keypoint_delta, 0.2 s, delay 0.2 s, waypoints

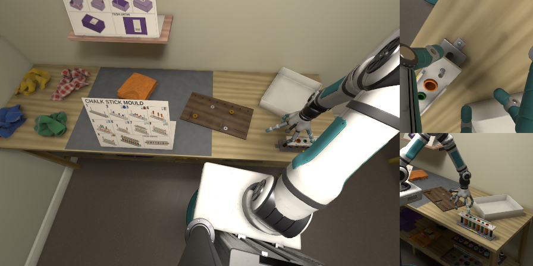R 468 763 380, 0 100 -1, 28 1 96, 92, tips 0 -60 146, 113 -36 129, 30 41 146, -30 41 147, -113 -37 129. Base. Head 12 64. Camera 895, 0 90 44, 100 0 0

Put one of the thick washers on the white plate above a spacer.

R466506510499500518497501480t500508500i500500500m493491494r507490494l501500500 B500500500 E500500
